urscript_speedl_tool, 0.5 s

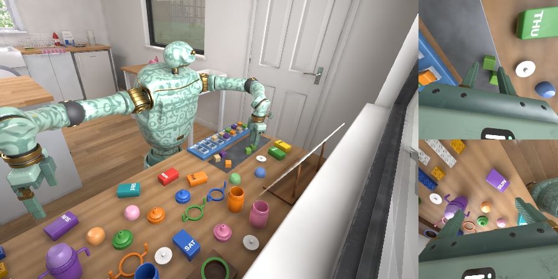R -424 429 389, 1 100 0, -35 0 94, 110. L 258 554 923, -1 100 1, 25 1 -97, 40. Base. Camera 1411, 2 51 86, 100 -4 0

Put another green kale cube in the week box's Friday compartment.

speedl(in_tool([0.000, 0.000, 0.000, 0.00, 0.00, 0.00]), a=5) # right
rq_move(0) # right
speedl(in_tool([0.004, 0.002, 0.019, 0.00, 0.00, -0.05]), a=5) # left
rq_move(162) # left
set_base([0.000, 0.000, 0.000])
